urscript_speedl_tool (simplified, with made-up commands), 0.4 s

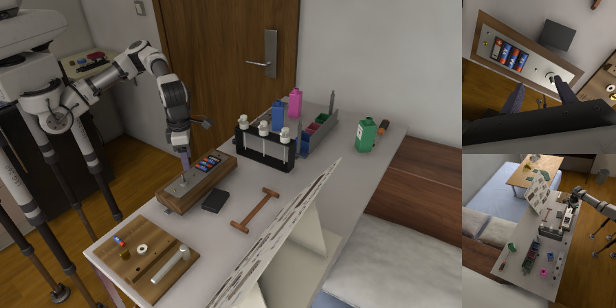R -178 560 751, 1 100 0, 7 -1 -100, 60. Base. Camera 679, -4 59 81, 100 7 0

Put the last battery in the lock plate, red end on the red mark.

speedl(in_tool([-0.151, 0.181, 0.000, 0.00, -0.01, 1.72]), a=5)
rq_move(116)
set_base([0.000, 0.000, 0.000])
